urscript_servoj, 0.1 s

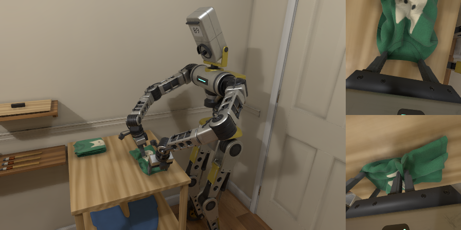R joints 68 0 -88 53 80 -87 54, 459 9 833, -21 -3 -98, 0 -100 3, 8. L joints 71 45 -108 93 96 -40 -50, 419 137 797, 0 -44 -90, -100 -1 0, 81. Torso joints 459. Base. Camera 762 1076 1488, -38 -85 -36, -92 40 2
servoj([1.1853, 0.0010, -1.5379, 0.9286, 1.3945, -1.5179, 0.9406]) # right
rq_move(237) # right
servoj([1.2340, 0.7851, -1.8805, 1.6181, 1.6729, -0.7036, -0.8762]) # left
rq_move(67) # left
set_torso([0.459])
set_base([0.000, 0.000, 0.0000])

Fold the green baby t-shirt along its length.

servoj([1.1659, -0.0172, -1.5372, 0.8873, 1.3863, -1.4923, 0.9163]) # right
rq_move(236) # right
servoj([1.2296, 0.7908, -1.8790, 1.6059, 1.6861, -0.7160, -0.8958]) # left
